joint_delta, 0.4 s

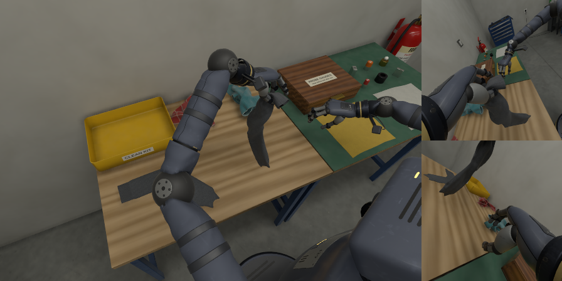R joints 71 106 -86 110 156 -34 -79, 435 -420 147, 35 28 -89, 69 56 45, 50, tips 15 15 125, 24 79 126, 6 80 125, -10 40 66, -21 39 60. L joints 97 1 -62 64 113 -75 -17, 489 -170 365, -22 -23 -95, -6 97 -22, 7, tips 22 -48 121, 23 -99 126, 5 -41 123, -10 -42 57, -22 -42 52. Torso joints 653. Base. Camera 159 264 875, 49 -32 -81, -56 -83 -1

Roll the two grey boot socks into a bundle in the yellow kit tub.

R565496442461508445468501t500500500i500500500m500500500r500501500l500499500 L547401444335608429324497t494499499i500501500m500500500r500499499l501500499 B500500500
